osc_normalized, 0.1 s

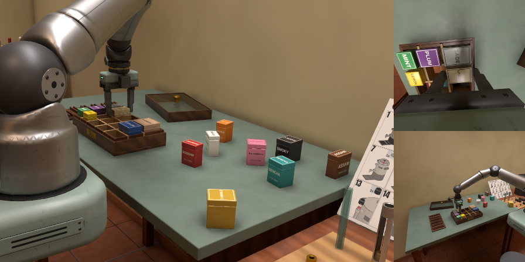R 433 512 66, 0 0 -100, 100 4 0, 62. Base. Camera -112 -650 411, 56 77 -31, 81 -58 4

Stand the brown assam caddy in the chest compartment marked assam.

[0.000, 0.000, 0.019, 0.000, 0.000, 0.000, -0.24, 0.000, 0.000, 0.000]
